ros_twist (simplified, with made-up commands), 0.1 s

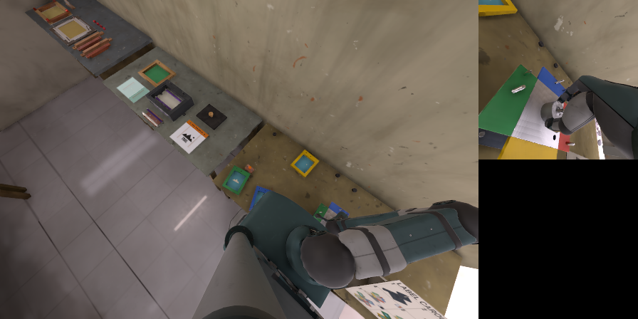R 338 -194 931, -7 -28 -96, 97 -24 0, 19, tips 15 22 124, 15 69 125, 6 45 63. Base. Camera -18 210 1892, 27 24 -93, 66 -75 0

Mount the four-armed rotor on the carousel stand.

twist: {linear: {x: 0.001, y: -0.002, z: -0.004}, angular: {x: 0.00, y: 0.00, z: 0.00}}
gripper: {position: 0.020}
thumb: {thumb_x: -0.001, thumb_y: -0.051, thumb_z: 0.005}
index: {index_x: -0.005, index_y: 0.048, index_z: 0.006}
middle: {middle_x: 0.000, middle_y: 0.000, middle_z: 0.000}
cmd_vel: {linear: {x: 0.000, y: 0.000}, angular: {z: 0.00}}
